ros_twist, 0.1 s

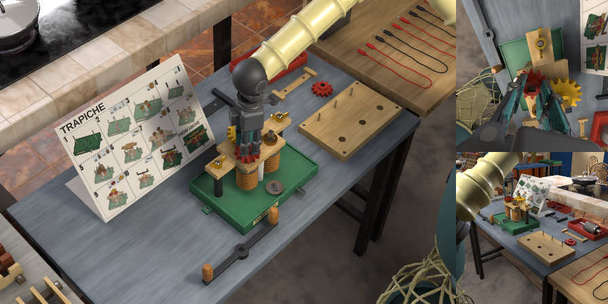R 664 226 189, 0 0 -100, 79 -62 0, 30. Base. Camera 43 1128 1407, 40 -52 -75, -80 -61 0

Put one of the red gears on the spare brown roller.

twist: {linear: {x: 0.000, y: 0.001, z: -0.025}, angular: {x: 0.00, y: 0.00, z: 0.00}}
gripper: {position: 0.000}
cmd_vel: {linear: {x: 0.000, y: 0.000}, angular: {z: 0.00}}
